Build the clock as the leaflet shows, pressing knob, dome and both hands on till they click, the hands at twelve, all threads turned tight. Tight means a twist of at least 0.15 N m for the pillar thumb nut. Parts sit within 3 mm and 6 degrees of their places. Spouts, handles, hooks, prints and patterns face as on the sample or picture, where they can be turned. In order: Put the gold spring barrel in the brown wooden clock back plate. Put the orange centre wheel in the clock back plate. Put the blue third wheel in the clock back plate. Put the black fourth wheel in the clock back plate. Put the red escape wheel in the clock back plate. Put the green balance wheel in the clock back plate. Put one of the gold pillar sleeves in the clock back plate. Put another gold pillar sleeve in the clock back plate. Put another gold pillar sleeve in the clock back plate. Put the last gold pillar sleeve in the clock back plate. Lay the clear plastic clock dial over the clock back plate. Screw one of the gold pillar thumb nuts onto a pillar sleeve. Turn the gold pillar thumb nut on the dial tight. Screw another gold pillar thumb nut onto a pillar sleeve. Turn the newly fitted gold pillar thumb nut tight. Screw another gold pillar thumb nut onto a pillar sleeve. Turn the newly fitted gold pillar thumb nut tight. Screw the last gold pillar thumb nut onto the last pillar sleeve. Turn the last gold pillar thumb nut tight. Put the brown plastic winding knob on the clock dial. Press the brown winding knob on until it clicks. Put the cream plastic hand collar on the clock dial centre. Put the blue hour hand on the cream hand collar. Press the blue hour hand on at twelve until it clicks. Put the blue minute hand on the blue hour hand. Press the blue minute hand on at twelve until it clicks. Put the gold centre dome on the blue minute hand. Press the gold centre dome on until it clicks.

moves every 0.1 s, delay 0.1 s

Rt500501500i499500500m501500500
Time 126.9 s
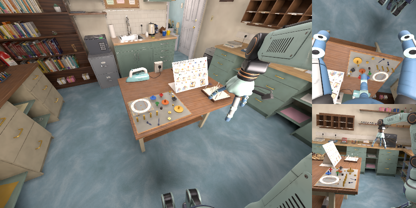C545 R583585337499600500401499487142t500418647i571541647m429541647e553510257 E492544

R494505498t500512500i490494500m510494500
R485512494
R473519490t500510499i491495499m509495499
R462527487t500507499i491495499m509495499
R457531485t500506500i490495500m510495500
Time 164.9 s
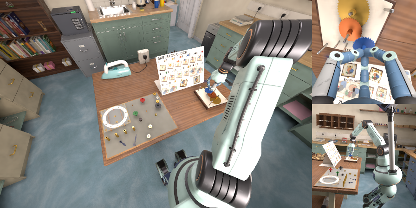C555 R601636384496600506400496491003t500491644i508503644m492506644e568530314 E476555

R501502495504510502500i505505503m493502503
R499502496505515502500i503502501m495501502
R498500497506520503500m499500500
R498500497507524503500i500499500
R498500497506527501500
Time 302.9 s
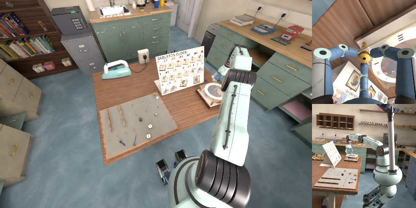C556 R629647411500600500434500425029t500477633i519511633m481511633e589578334 E476555

R500500500500502500500t500506500i496498500m504497500
R500500500500504500500
R500500500500508500500i496498500m504497500
R500500500500514500500t500499500i500499500m505497500
R500500500500531499500t500501499i498499499m502499499
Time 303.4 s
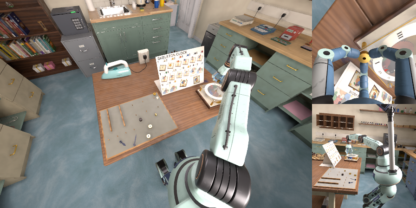C556 R629647411500600500427500432021t500482633i517509633m484509633e589578334 E476555

R500500500500549499500t500503497i495498496m504498496
R500501500500557500500t500505496i492497495m505497495
R500500500501557500500t500506496m506496495
R500499500501558500500t500505498m505496497
R500499500501559500500
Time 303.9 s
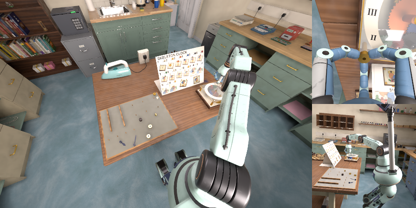C556 R629647411500600500402500519019t500482632i516509632m485508632e588578334 E476555

R499499500500558500500
R499499500500558500500
R499500500500558499500
R499499500501559499500
R499499500501558500500
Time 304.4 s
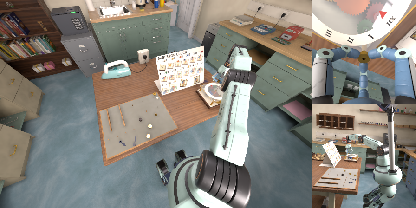C556 R629647411500600500471500596019t500482632i515509632m485508632e588578334 E476555

R499500500501558500500
R499500501501558500500i495496497m507497496
R499499501501559500500
R499500501500558500500
R499500501500558500500
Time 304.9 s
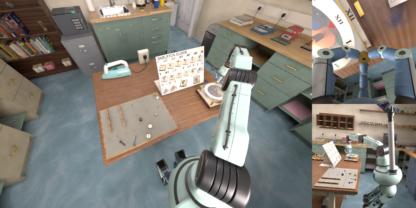C555 R629647411500600500573500568019t500482632i515509632m485508632e588577334 E476555

R499500501501557499500
R499500501501558499500
R499500501501559500500
R500500501501558500500
R500500501500557500500
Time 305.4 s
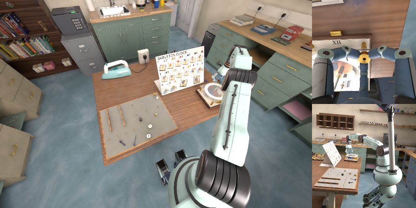C555 R629647411500600500594500466019t500483632i515509632m485509632e588577334 E476555

R500500501500557499500
R500500501500559499500
R500500501501558500500
R500500501501558500500
R500500500500555499500
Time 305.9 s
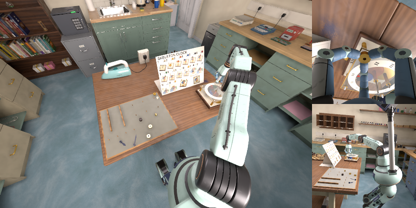C556 R629647411500600500514500401019t500483632i516509632m485509632e588578334 E476555

R500500500500535499500
R500500500500512500500
hold
hold
R500499500500497500500t500503498i495497497m504497497
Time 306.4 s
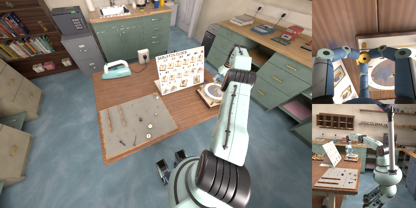C556 R629647411500600500473500404019t500483632i516509632m485509632e588578334 E476555

R500500500500492500500t500501499i498499499m502499499
R500500500500479500500t500499500i501500500m499501500
R500500500500464500500t500497500i503501500m498502500
R500500500500453500500t500496500i504501500m497502500
R501500500499448500500
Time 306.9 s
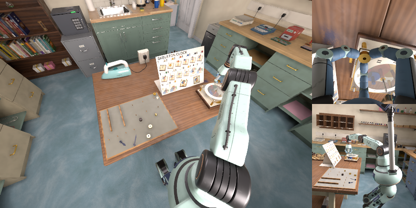C556 R629647411500600500513500401023t500481632i518510633m483510633e588577334 E476555

R500500500499445500500
R500500500499445501500i500501500m499501500
R500499500500445501500
R500500500500444500500
R500500500500445500500m499500500
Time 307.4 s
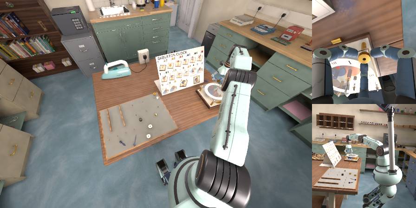C556 R629647411500600500592500461028t500478632i520511633m481511633e588577334 E476555

R500500500499444500500
R500500500499444500500
R500500500499445501500
R500500500499444501500
R500501500500443500500
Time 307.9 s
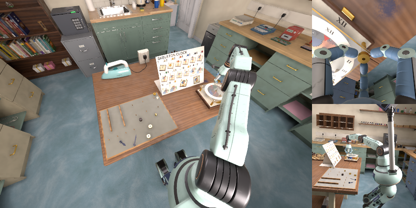C556 R629647411500600500580500560029t500478632i520512633m480511633e588578334 E476555

R500500500500444500500
R500500500499445500500
R500500500499443500500
R500500500499443501500
R500500500499445501500
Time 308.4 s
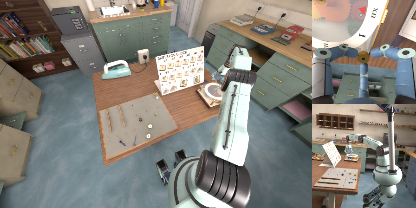C556 R629647411500600500486500599029t500478632i520512633m480511633e588578334 E476555

R500501500500445500500
R500500500500445500500
R500499500500445500500
R500500500499444500500
R500499500499444500500
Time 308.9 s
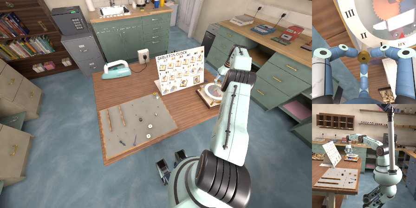C556 R629647411500600500407500538029t500478632i520512633m480511633e589578334 E476555

R500500500500444500500
R500500500500444500500
R500500500499445500500
R500501500499448500500
R500500500500467500500
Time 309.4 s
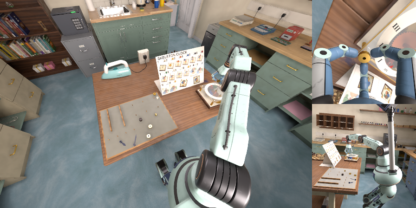C556 R629647411500600500426500433029t500478632i520512633m480511633e588578334 E476555

hold
R500500500500498500500
hold
hold
R500500499500502500500t500505500i496497500m505498500
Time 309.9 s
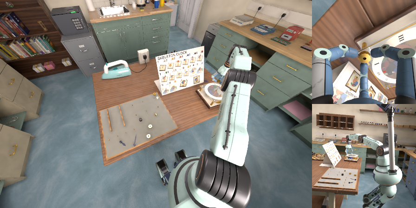C556 R629647411500600500434500425029t500478632i520512633m480511633e588578334 E476555

R500500499500504500500
R500500500500508500500i496497500m505497500
R500500501500515500500t500499500i495498500m500499500
R500500500500532500500t500500499i498499498m502498498
R500501500501548500500t500502498i495498496m505497496
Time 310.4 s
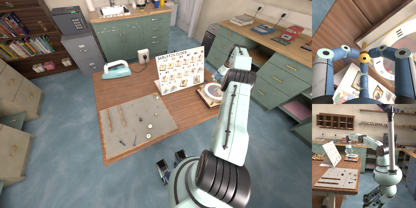C556 R629647411500600500421500439021t500481633i517509634m484510633e588578334 E476555

R499501500501556500500t500505497i493497495m507496495
R499500500500558500500
R500499500500559500500
R500499500501559500500
R499499500501558500500
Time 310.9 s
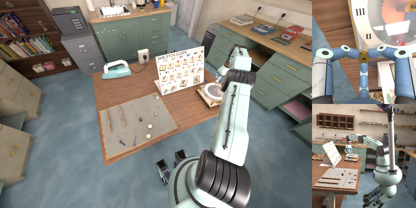C556 R629647411500600500408500540019t500482632i516508632m485509632e588578334 E476555

R499499500500558500500
R500500500500558500500
R499500500500558499500
R499499500500558499500
R499499501501558500500
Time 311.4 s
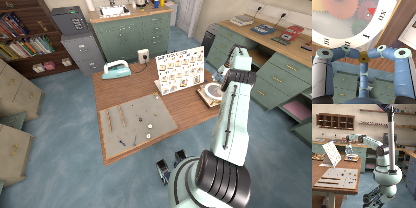C556 R629647411500600500494500600019t500482632i516508632m485509632e588578334 E476555

R500500501501557500500
R500499500501558500500
R499499500501558500500
R499500501500558500500
R500500501500558499500
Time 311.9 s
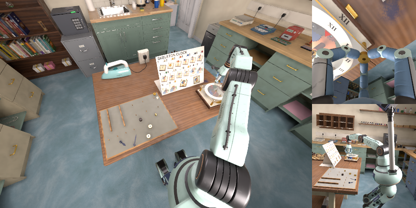C556 R629647411499600500585500552019t500482632i515508632m485509632e588577334 E476555

R500499501500559499500
R500499500501559500500
R500500500501557500500
R500500500500559499500
R500500501500559499500
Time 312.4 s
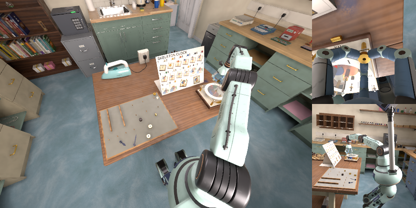C556 R629647411500600500585500448019t500482632i516508632m485509632e588577334 E476555

R500499500501559500500
R500499500501558500500m506495496
R500500500500558500500
R500500500500555499500
R500499500500534499500
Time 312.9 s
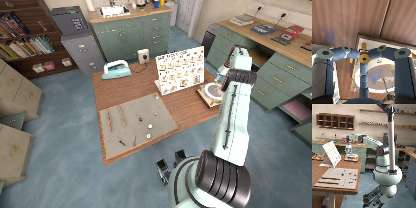C556 R629647411500600500493500400019t500482632i516508632m485509632e589578334 E476555

hold
Ri494498496m505496497
Rt500502499i495499497m504497498
hold
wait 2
R499499500
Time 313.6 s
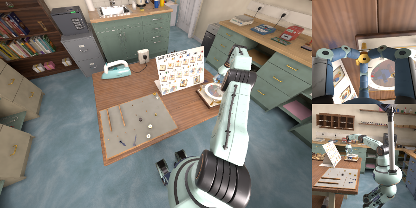C556 R629647411500600500473500404019t500482632i516509632m484509632e588578334 E476555

hold
hold
R500499500500497500500t500502499i496499498m503498498
R500499500500492500500t500501499i499499499m501499499
R500499500500479500500t500499500i501500500m499501500
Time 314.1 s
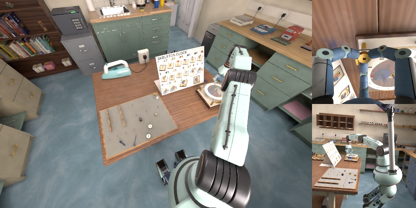C556 R629647411500600500477500403020t500482632i516509632m484509632e588577334 E476555

R499499500500465500500t500496500i503501500m497502500
R500500500500454500500i503501500
R500500500499448500500
R500500499499445501500
R500500500499444501500m499501500
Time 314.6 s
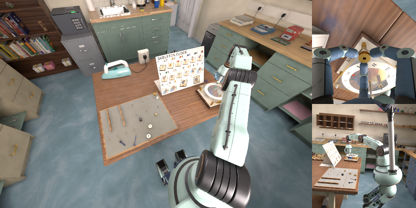C556 R629647411500600500551500414027t500478632i519510633m481510633e588577334 E476555

R500500500500445500500i500501500
R500501500500445500500
R500500500500443500500t500500501
R500500500499445500500
R500500500499446500500
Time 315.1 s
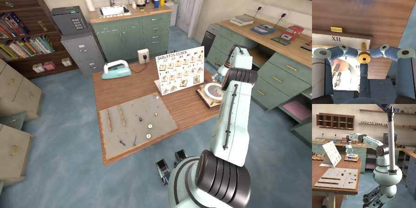C556 R629647411500600501600500502028t500478632i519511633m481511633e588576334 E476555

R500500500499445501500
R500500500499445501500
R500500500499444500500
R500500499500445500500
R500500499500444501500
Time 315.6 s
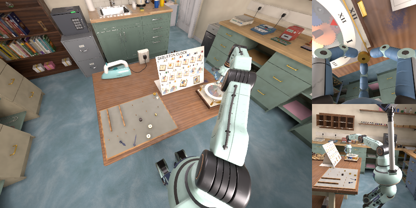C556 R629647411500600500548500588028t500478633i519511633m481511633e588578334 E476555

R500500500499445500500
R500500501499444500500
R500500500499444500500
R500501499500444500500
R500500500500443500500
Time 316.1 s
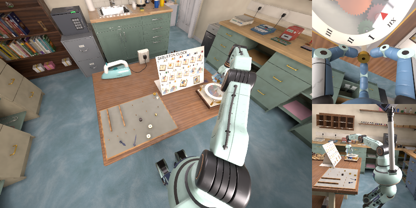C556 R629647411500600500448500585028t500478633i519511633m481511633e588578334 E476555

R500500500499445500500
R500500500499445500500
R500500500499444501500
R500499500499443501500
R500500500500445500500
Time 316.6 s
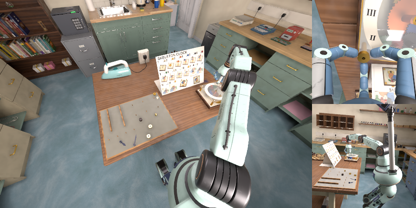C556 R629647410500600499400500497028t500478633i519511633m481511633e588578334 E476555

R500500501500444500500
R500500500500448500500
R500500500500468500500
R500500500500489500500
hold
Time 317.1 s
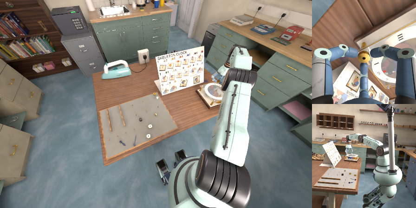C556 R629647411500600500433500425028t500478633i519511633m481511633e588577334 E476555

R500500500
Rt500505500i496497500m504498500
R500500500500502500500
R500500500500504500500t500505500i496497500m504498500
R500500500500508500500t500499500i499500500m504497500
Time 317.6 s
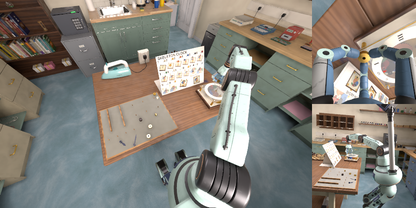C556 R629647411500600500432500427022t500482633i517509633m483510633e588577334 E476555

R500500500500515500500t500500499i498499499m501499499
R500500500500532500500t500502497i495498497m503498497
R500500500500548500500t500505497i494497496m504497496
R500500500501557500500
R500500500501558500500i494497496m505496497
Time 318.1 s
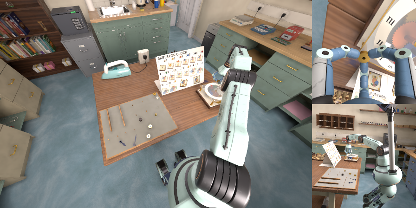C556 R629647411500600500403500476020t500482632i516509632m485509632e588578334 E476555

R500500500500558500500t500505498i493496496
R500500500500559500500t500505497m506496496
R500499499500558500500
R500499499500559500500
R500500500500559499500
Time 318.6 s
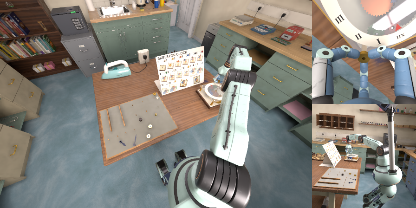C556 R629647411499600500442500582019t500482632i515509632m485509632e589578334 E476555

R499499500501559499500
R499499500501558500500
R499500499501559500500
R499500500500558500500
R499499500500557500500
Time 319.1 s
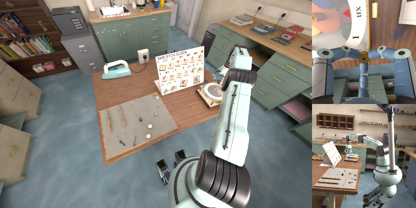C556 R629647411500600500537500593019t500482632i515509632m484509632e588577334 E476555

R499499500501557499500
R499499500501558499500
R499499500501558500500
R499500500501558500500
R499500500500558500500
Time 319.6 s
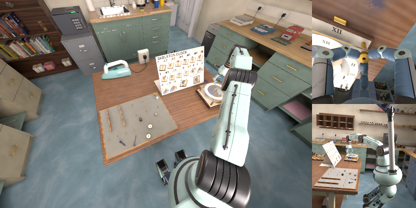C556 R629647410500600500600500509019t500482632i515509632m485509632e588577334 E476555

R499499501500557500500
R499499501501559499500
R499500500501559499500i494494496m506494496
R500500500501558500500
R500499501500559500500
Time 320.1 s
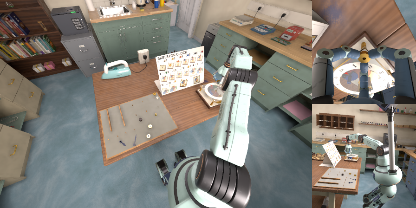C556 R629647410500600500554500416019t500482632i516508632m485509632e588576334 E476555

R500499501500558499500
R500500501500554499500
R500500501501533500500
R500499500501512500500
R500499500500502500500
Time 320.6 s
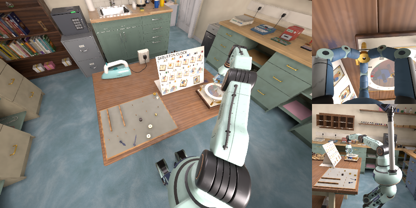C556 R629647411500600500473500404019t500482632i516508632m485508632e588577334 E476555

Rt500503499i494496496m504496497
Ri495497497m503497498
Rt500502499i496498497
R500500501500497500500t500501499i499499499m501499499
R500500501500492500500t500499500i501500500m499500500
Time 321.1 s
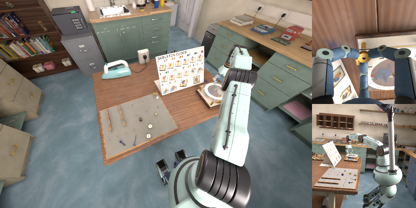C556 R629647411500600500473500404020t500482633i516508633m485509632e588577334 E476555

R500500500500479500500t500497500i503501500m498501500
R500500500500464500500t500496500m497501500
R500500500499454500500
R500500500499448500500
R500501500499445500500i501501500m499501500
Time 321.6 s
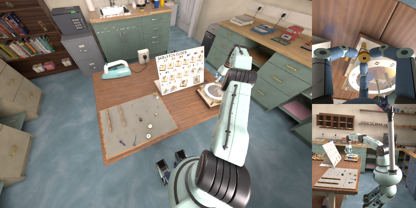C556 R629647411500600500532500405027t500478633i519510633m482510632e588577334 E476555

R500500500500445501500
R500500500500444501500
R500500500499444500500i500501500
R500500500499444500500
R500500500500445500500
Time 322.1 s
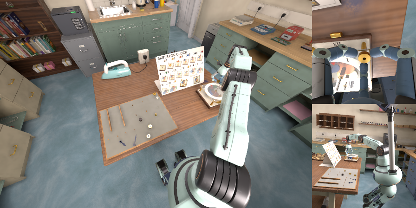C556 R629647411500600500598500481028t500477632i520511633m481511632e588577334 E476555

R500500500500445501500
R500500500499445501500
R500501500499444500500
R500500499500444500500
R500499499500443500500
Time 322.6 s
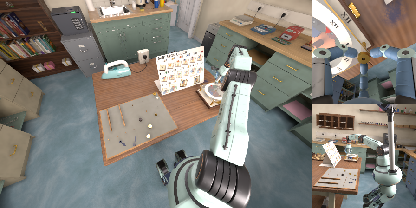C556 R629647411500600500565500576028t500477632i519511633m481511632e588578334 E476555

R500500500499445500500
R500500500499445500500
R500500500499445500500
R500500500499445500500
R500501500499445501500
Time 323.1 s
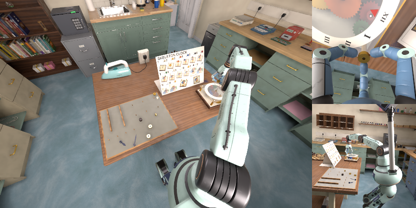C556 R629647411500600500458500591028t500477632i519511633m481511632e588577334 E476555

R500500500500444501500
R500500500500444500500
R500499500500443500500
R500500500499444500500
R500500500499445500500
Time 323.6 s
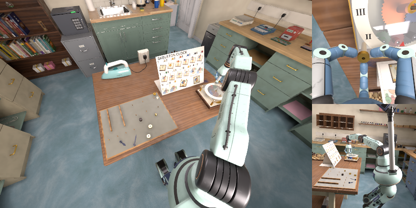C556 R629647411500600500402500518028t500477632i519511633m481511632e588577334 E476555

R500500500499444500500
R500500500500445500500
R500501500500448501500
R500500500500467500500
R500500500500489500500
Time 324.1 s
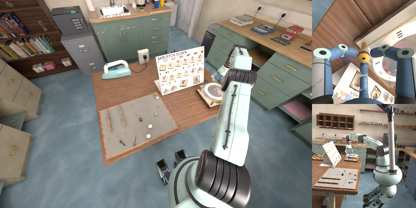C556 R629647411500600500430500428028t500477632i519511633m481511632e588577334 E476555

hold
hold
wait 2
R500500500500502500500t500505500i495497500m504498500
R500500500500504500500
R500500500500508500500t500505500m504498500
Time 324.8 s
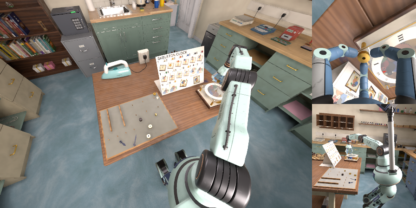C556 R629647410500600500433500426027t500478632i519511633m482510632e588577334 E476555

R500500500500514500500t500499500i500500499m504498500
R500500500500530500500t500500499i497499498m502499499
R500500500500546500500t500503497i493497495m505497496
R500500500500553499500t500506496i491495494m507494494
R500500500500554499500t500507496i491495494m507494494
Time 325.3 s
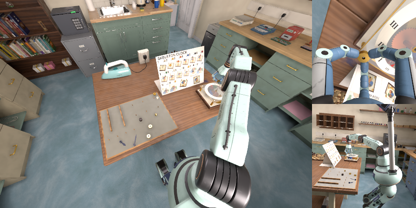C556 R629647411500600500404500472019t500481632i515509632m486510632e588578334 E476555

R500500500501555500500i491494495m508493494
R501499500501555500500t500507496
R501499500500555500500
R501500500500554500500m509493493
R500500499501554499500
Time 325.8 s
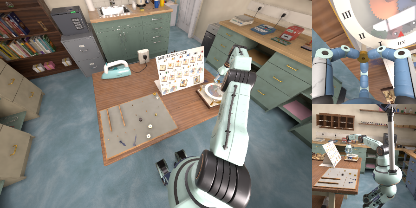C556 R629647411500600500421500561018t500481632i514508632m486509632e589578334 E476555

R500499499501555499500
R500499499500555500500
R500500499500555500500
R500500499501554500500
R500499499501554499500m509491492
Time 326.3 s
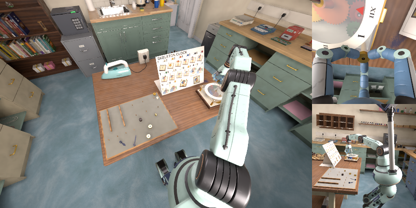C556 R629647411500600500511500599018t500482632i514509632m486509632e588578334 E476555

R499499499500554499500
R499500499500554500500
R499500499501555500500
R499500499500551500500
R499499499500531500500
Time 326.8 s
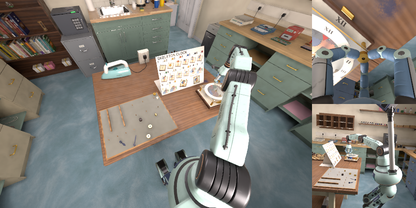C556 R629648411500600500591500542018t500482632i514509632m486509632e588577334 E476555

R498499500500511499500
R498499500
Rm508490492
R498499500500502500500t500508496i490493493m509489491
R498499500500514500500t500510494i487491490m512487488
